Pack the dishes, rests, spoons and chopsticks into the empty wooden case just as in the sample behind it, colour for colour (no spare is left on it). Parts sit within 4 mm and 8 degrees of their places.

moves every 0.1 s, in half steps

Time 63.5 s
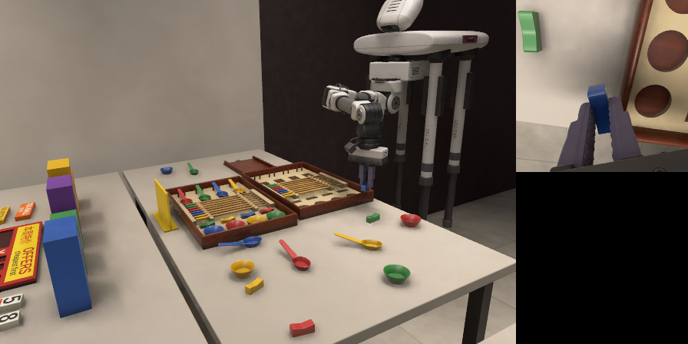C517 R580603542500600500426501567015e572543630

R405496576502538501500e444494579
R405500576502536501500e450500577
R406506572502534501500
R421518563500530500500
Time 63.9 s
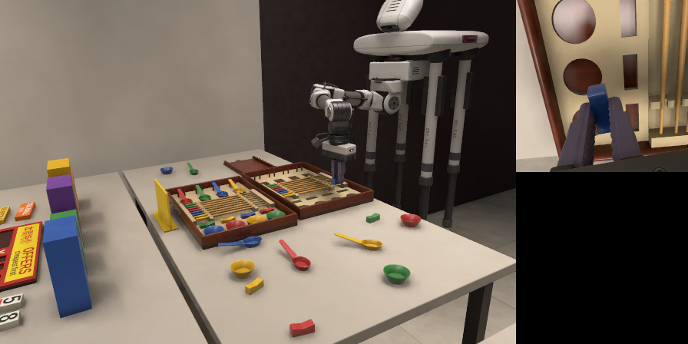C517 R560603557500600500445500584015e561542646

R442528548500526500500
R468530526500516500500
R487528510
R497518501502502501500
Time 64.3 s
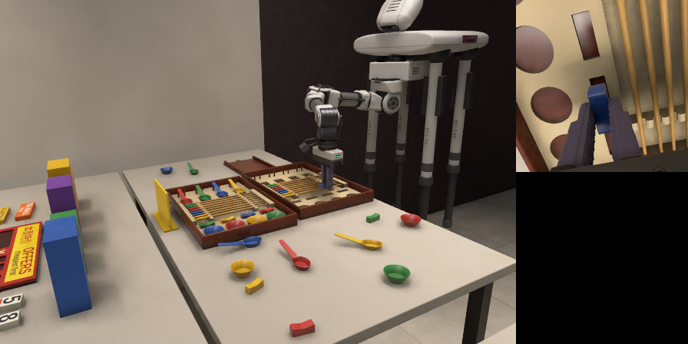C517 R554609562500600500454500589015e558544652

hold
hold
hold
R504512500498498499500
R507524499
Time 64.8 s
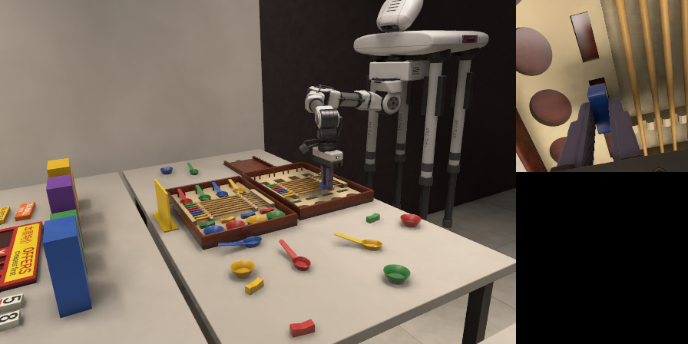C517 R554610562500600500454500589015e558545652

R504530500
R502526501
R500520500
R500512500500500500510
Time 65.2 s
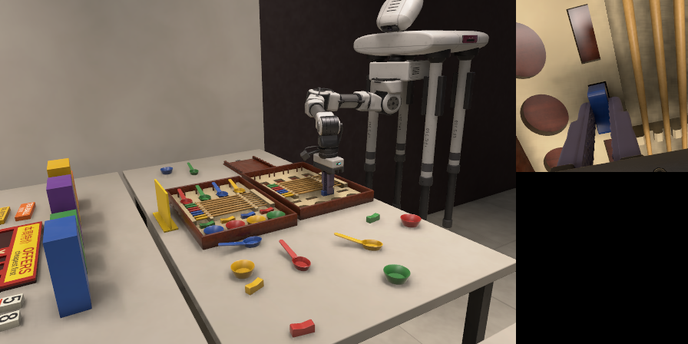C517 R555616562500600500454500589015e558548652

R500506500500500500508
R500504500
hold
hold
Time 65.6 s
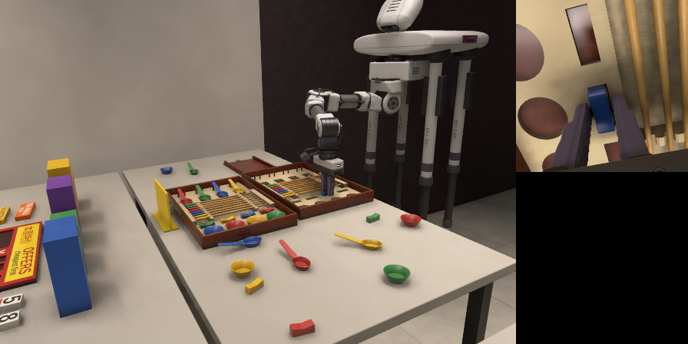C517 R555617562500600500454500589023e558548652

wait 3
R500486500
R500470500
R500450500
R500444500
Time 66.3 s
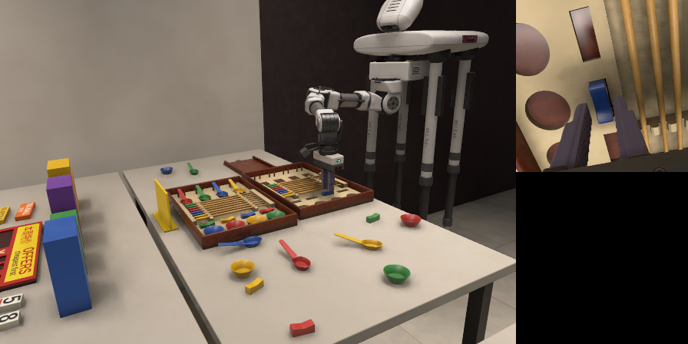C517 R555611562500600500454500589023e558545652

R500452500
R500468500
R500484500
hold
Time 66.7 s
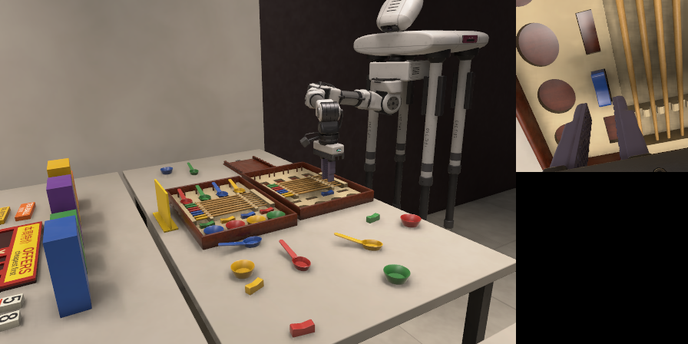C517 R555604562501600500454500589023e558542653

hold
hold
R500500500 B501501500
B502504500
B505508499
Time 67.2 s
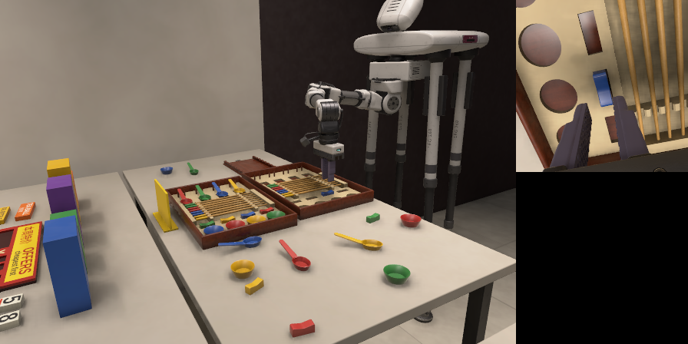C517 R555604561501600500454500589023e558542652

B507513499
B510518499
B513522499
B515525498
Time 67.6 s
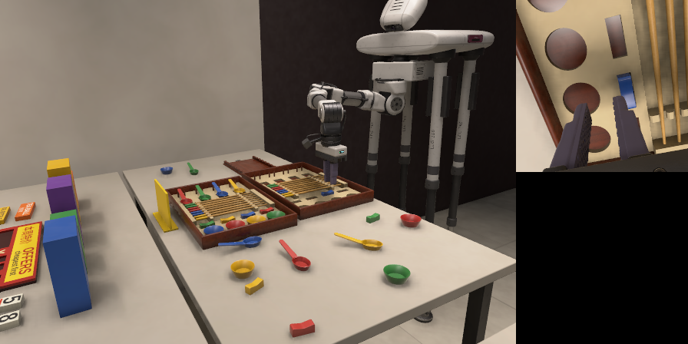C517 R556603553500600500454500589023e559542645

B517529498
B519533497
B521536497
B522538497
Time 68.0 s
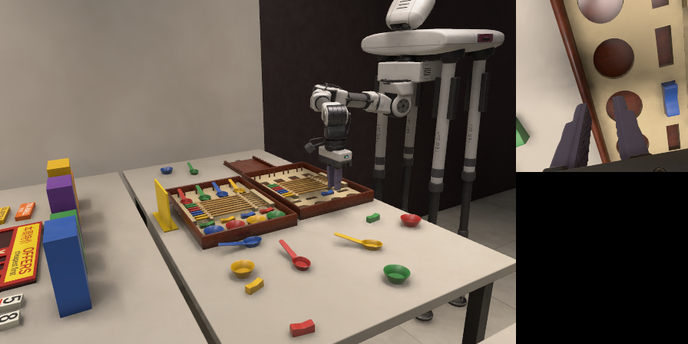C517 R557604538501600500455500589023e561542630

B524540498
B525542497
B526544497
B526545497
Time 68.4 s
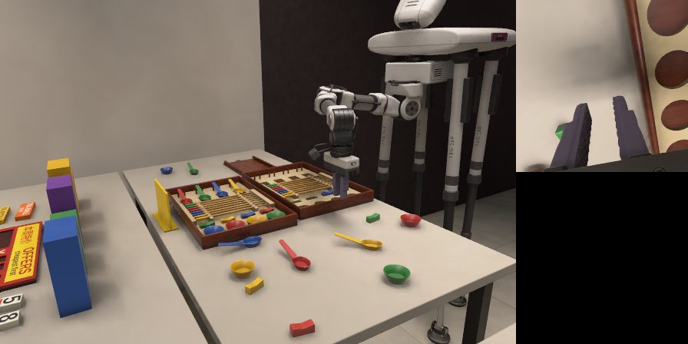C517 R558604518501600500455500590023e563542611

B526546497
B526546497
B527546497
B527544497
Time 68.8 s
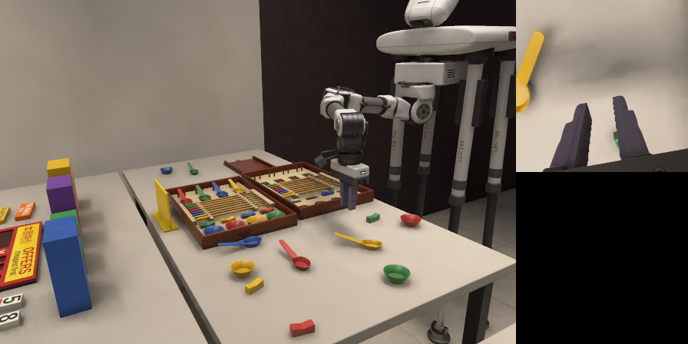C517 R560604497500600500456500590023e565542590

B526543496
B524542497
R500498500499500502500 B523540497
B521537498
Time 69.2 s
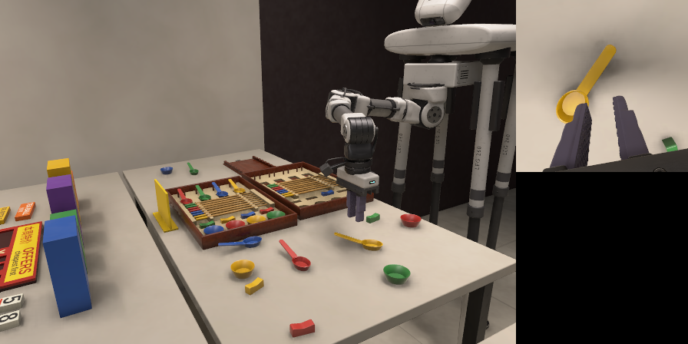C517 R560603479500600500457500590023e567542571

B520534497
B518531498
B516528498
B514524498
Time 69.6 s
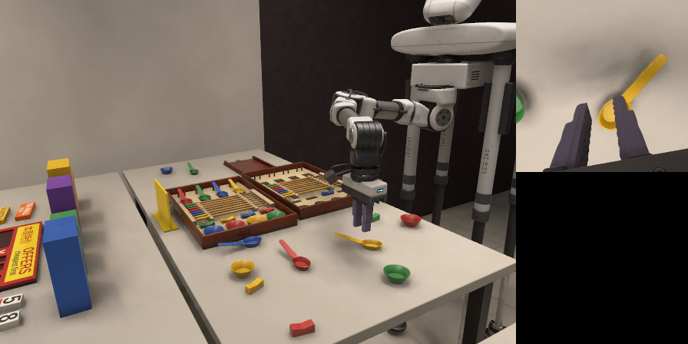C517 R561604465500600500458500591023e568541557

B512520498
B509515499
B506511500
B504506500
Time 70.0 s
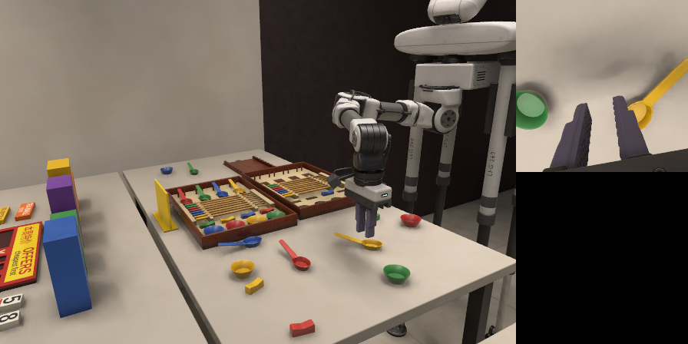C517 R561604459500600500458500591023e569541549

hold
hold
hold
hold
